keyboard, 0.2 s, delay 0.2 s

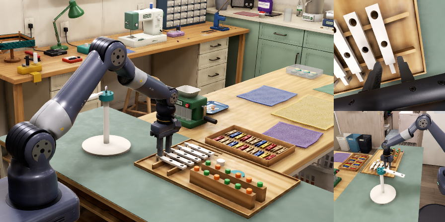R 20 809 1736, 0 100 0, -68 0 -74, 34. Base. Camera 869, 1 35 94, 100 -4 0

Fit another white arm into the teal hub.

> f6
